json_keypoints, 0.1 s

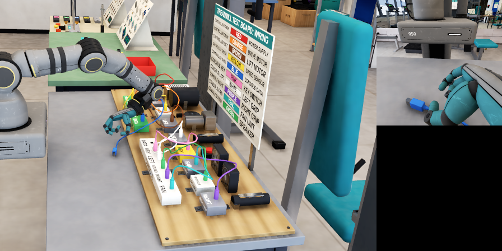R 405 75 848, -18 -68 -71, -97 25 0, 14, tips 14 21 90, 14 58 92, 5 37 63. Base. Camera 220 -1470 1542, 25 89 -38, 97 -24 7
{"arm": {"points": [426.5, 156.9, 932.8, 421.5, 70.7, 847.8, 389.0, 79.2, 847.7], "thumb": [14.2, 21.2, 90.2], "index": [14.4, 58.1, 91.7], "middle": [5.3, 36.6, 62.7]}, "base": [0.0, 0.0, 0.000]}

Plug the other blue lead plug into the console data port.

{"arm": {"points": [424.4, 150.1, 926.8, 419.3, 63.9, 841.8, 386.9, 72.3, 841.8], "thumb": [14.2, 21.1, 90.2], "index": [14.3, 57.9, 90.9], "middle": [5.3, 36.6, 62.8]}, "base": [0.1, 0.1, 0.000]}
